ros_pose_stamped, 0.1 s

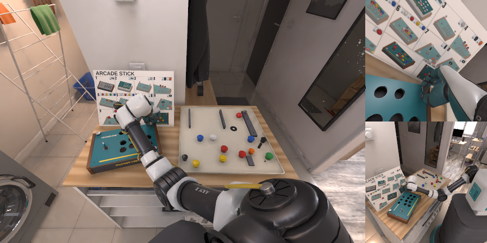R 602 -265 77, 0 1 -100, 72 -69 -1, 13, tips 16 34 124, 24 62 126, 6 62 125, -10 41 57, -21 40 52. Base. Head -38 42. Camera 72 -53 611, 57 -46 -69, -61 -79 2
pose: {position: {x: 0.6018, y: -0.2647, z: 0.0766}, orientation: {x: -0.919, y: -0.394, z: -0.002, w: 0.005}}
gripper: {position: 0.0129}
thumb: {thumb_x: 0.0155, thumb_y: 0.0340, thumb_z: 0.1237}
index: {index_x: 0.0237, index_y: 0.0615, index_z: 0.1255}
middle: {middle_x: 0.0063, middle_y: 0.0623, middle_z: 0.1252}
ring: {ring_x: -0.0098, ring_y: 0.0413, ring_z: 0.0570}
little: {little_x: -0.0215, little_y: 0.0405, little_z: 0.0521}
base: {forward: 0.0000, left: 0.0000, turn_left: 0.000}
head: {pan: -0.662, tilt: 0.733}

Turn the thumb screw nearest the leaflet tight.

pose: {position: {x: 0.6017, y: -0.2645, z: 0.0775}, orientation: {x: -0.967, y: -0.254, z: 0.000, w: -0.001}}
gripper: {position: 0.0000}
thumb: {thumb_x: 0.0155, thumb_y: 0.0370, thumb_z: 0.1227}
index: {index_x: 0.0237, index_y: 0.0595, index_z: 0.1245}
middle: {middle_x: 0.0063, middle_y: 0.0603, middle_z: 0.1242}
ring: {ring_x: -0.0099, ring_y: 0.0415, ring_z: 0.0566}
little: {little_x: -0.0211, little_y: 0.0405, little_z: 0.0521}
base: {forward: -0.0001, left: 0.0000, turn_left: 0.000}
